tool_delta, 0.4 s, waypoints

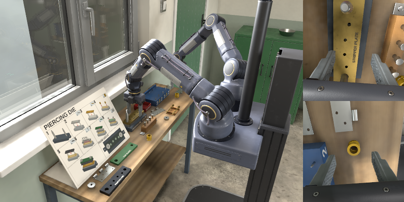R 183 791 1708, 0 100 0, 89 0 -46, 61. L -86 784 1354, 0 100 0, 89 0 -46, 61. Base. Camera 862, 0 46 89, 100 -1 0

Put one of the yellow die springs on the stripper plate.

R500500500500500500500 L410634494 B500500500
